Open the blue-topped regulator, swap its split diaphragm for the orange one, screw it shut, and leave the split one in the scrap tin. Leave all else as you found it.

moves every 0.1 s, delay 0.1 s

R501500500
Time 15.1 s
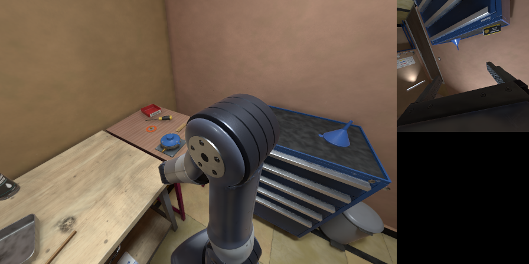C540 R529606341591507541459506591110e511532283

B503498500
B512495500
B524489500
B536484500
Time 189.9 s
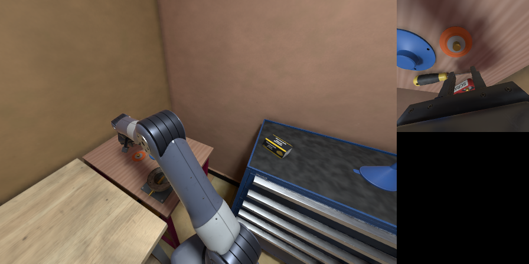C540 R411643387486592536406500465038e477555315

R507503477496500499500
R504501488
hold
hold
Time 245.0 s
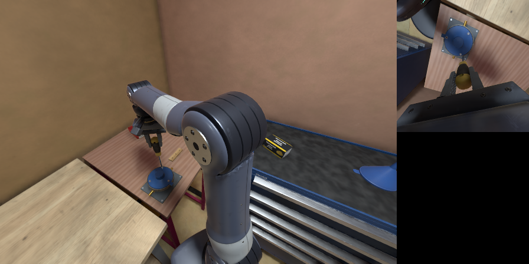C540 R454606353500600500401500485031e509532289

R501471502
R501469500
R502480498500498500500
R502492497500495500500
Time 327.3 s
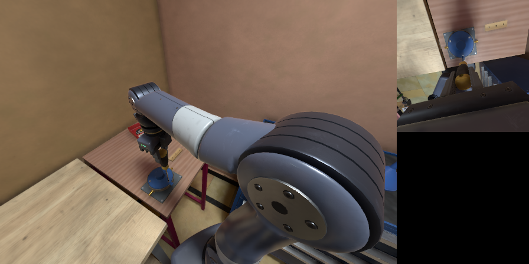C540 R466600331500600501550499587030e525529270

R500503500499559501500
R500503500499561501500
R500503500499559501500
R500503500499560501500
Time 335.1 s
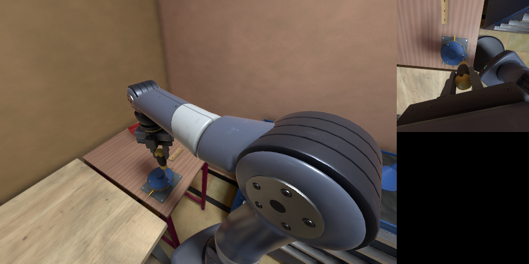C540 R466598331500600500600500499030e525529270

R501500500500442499500
R501500500500442499500
R502499500500441499500
R502499500500441499500
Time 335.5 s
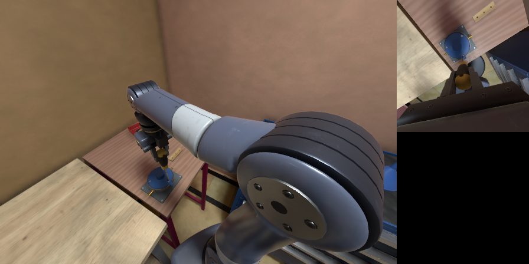C540 R466599331500600500564500577030e525529270

R501500500500441499500
R501500500500440499500
R501500501500440499500
R501499501500441499500
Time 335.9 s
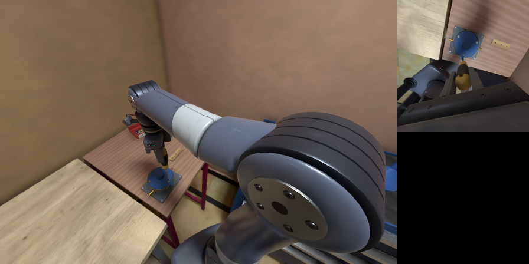C540 R466598331500600500482500598030e525529270

R501499501500441499500
R501500500500442499500
R501500500500442500500
R500500501500446500500
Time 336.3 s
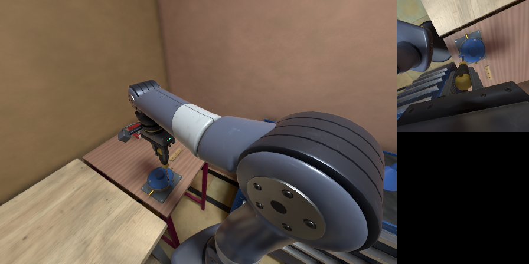C540 R466598331500600500412500548030e525529270

R500504501500466500500
R501508500500488500500
R501506500500498500500
hold
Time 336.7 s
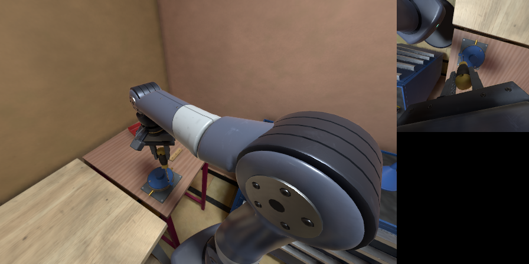C540 R466600331500600500400500498030e525529270

hold
R501503500500525500500
R501503499500549501500
R501503499500559501500
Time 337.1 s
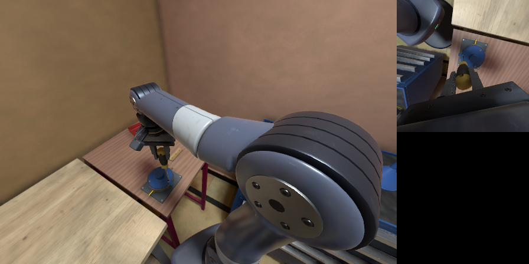C540 R466600332500600500401500510030e525529270

R500503500499560501500
R500503500499559500500
R500503500499560501500
R501503499500561501500
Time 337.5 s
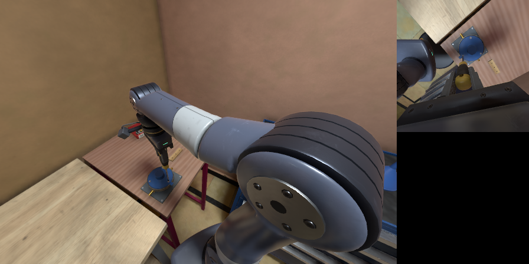C540 R466600331500600500444500583030e525529270

R500503499499560501500
R500503500499559501500
R500503500499560501500
R500503500499560501500
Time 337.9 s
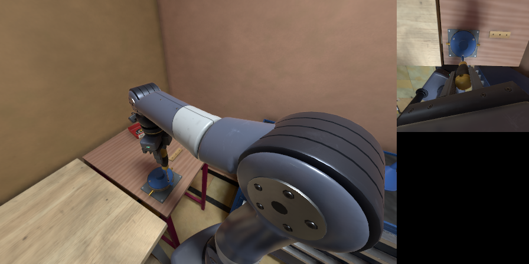C540 R466600331500600501529499596030e525529270

R500503500499559501500
R500503500499560501500
R500503500499561501500
R500503500499561501500
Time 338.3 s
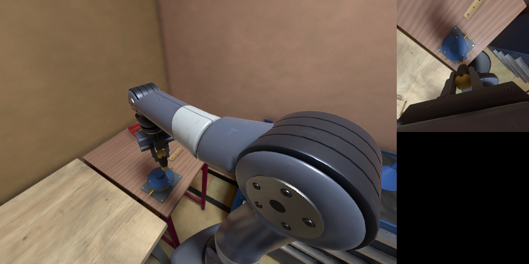C540 R466600331500600501592499540030e525529270

R500504500499559501500
R501504500499559502500
R501504500500560502500
R500504500499560501500
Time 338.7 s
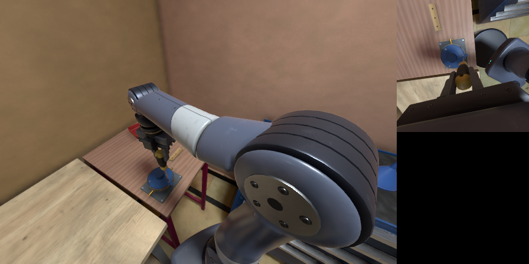C540 R466600331500600500589500453030e525529271

R500504500499559501500
R501504500499560501500
R501504500500556502500
R501504500500535501500
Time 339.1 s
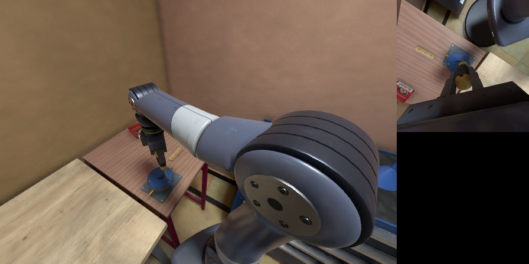C540 R466600332500600500520500402030e525529271

hold
R500504500499503500500
hold
R500503500
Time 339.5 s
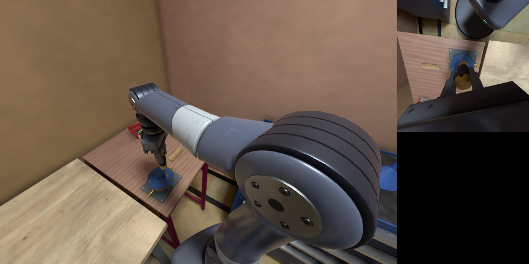C540 R466600332500600500490500401030e525529271

R500499500
R501495500500497500500
R501494500500476500500
R500496500500454500500
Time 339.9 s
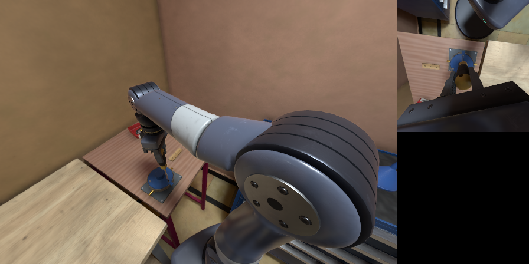C540 R466599331500600500491500400030e525529270

R500499500500444500500
R500500499500442499500
R501500499500440499500
R501500500500441499500
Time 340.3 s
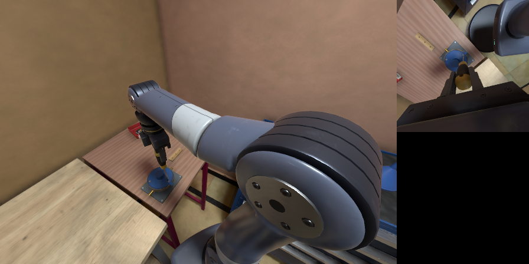C540 R466598331500600500563500422030e525529270

R501500500500441499500
R501499499500441499500
R501499499500442499500
R501500500500441499500
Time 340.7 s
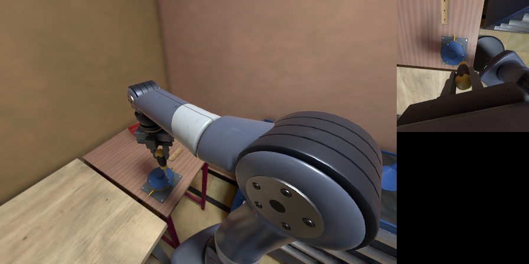C540 R466599331500600500600500499030e525529270

R501500500500441499500
R501500500500441499500
R501499500500442499500
R502499500500441499500
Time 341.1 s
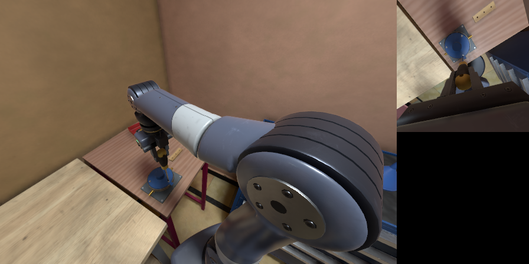C540 R466599331500600500564500577030e525529270

R502500500500442499500
R501500500500442500500
R501500501500442500500
R501500501500440499500
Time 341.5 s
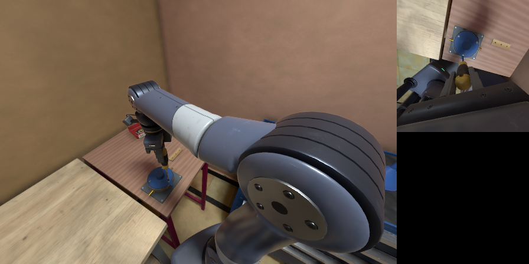C540 R466599331500600500482500598030e525529270

R501500501500440499500
R500499500500442499500
R501499500500443499500
R501500501500446500500
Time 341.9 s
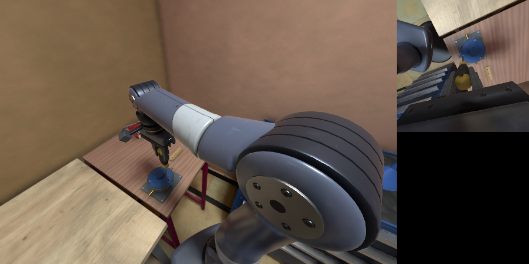C540 R466599331500600500412500548030e525529270

R501504501500465500500
R500508500500487500500
hold
R501504500500500500500
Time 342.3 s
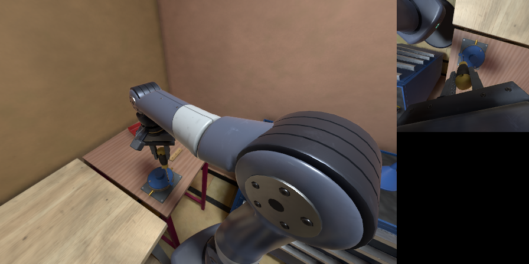C540 R466600331500600500400500498030e525529270

R501503500
hold
R501503500500504500500
R501503500500525500500
R501503500500547500500
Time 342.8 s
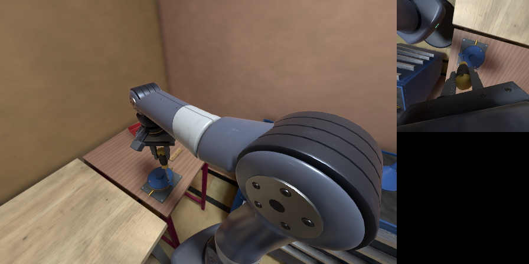C540 R466600331500600500400500499030e525529270

R501503500500557501500
R501503500500559501500
R500503500499560501500
R500503500499559500500
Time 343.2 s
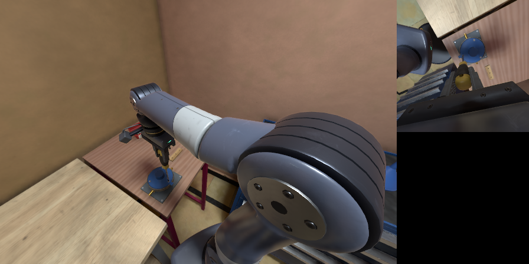C540 R466600331499600501428499569030e525529270

R500503499499560501500
R501503499500561501500
R500503499499559501500
R500503500499559501500
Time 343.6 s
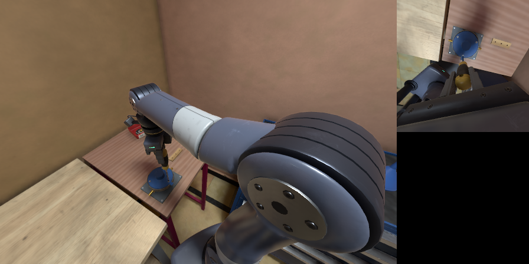C540 R466600331500600501507499600030e525529270

R500503500499559501500
R500503500499560501500
R500503500499560501500
R500503500499559501500
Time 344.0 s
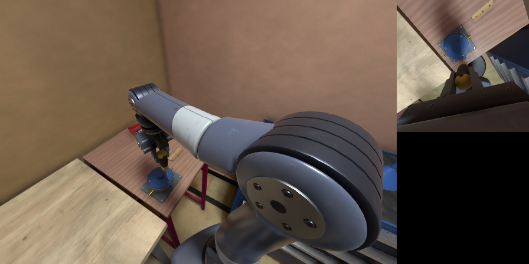C540 R466600331500600501582499558030e525529270

R500503500499559501500
R501503500499558502500
R501503500499545501500
R500500500500494500500
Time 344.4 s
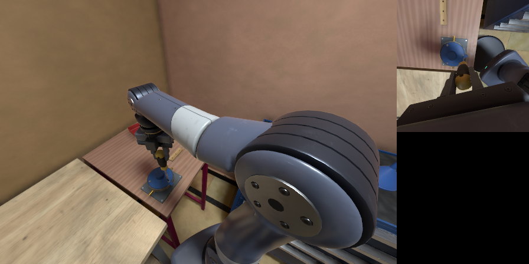C540 R466600331500600501597500476030e525529270

hold
hold
hold
hold
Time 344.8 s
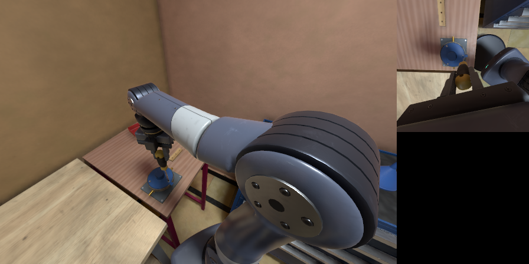C540 R466600331501600501598499481030e525529270

R501488501
R499477503500498501500
R490476515500489502500
R480482529500479504500
R472495539500471506500
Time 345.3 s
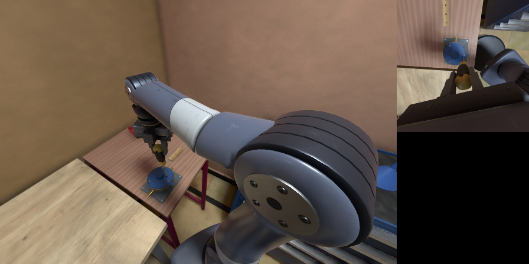C540 R464593334499600501599501488030e523529272

R469506543501467508500
R469512545502466508500
R470512544504468508500
R469512544505468508500
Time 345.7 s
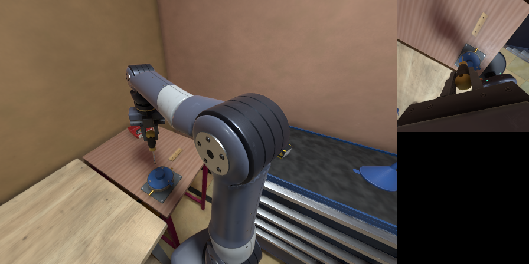C540 R451594352488599498593512534030e512531286

R468512544505467508500
R469512544506468509500
R469512544507468509500
R469512544508468509500
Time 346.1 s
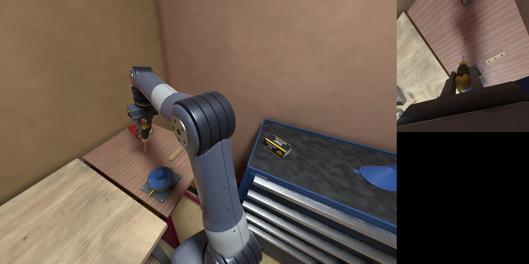C540 R437600371477597496565518574030e501538304

R469512543509469509500
R469512543510470510500
R469512542511470510500
R472516540512471509500
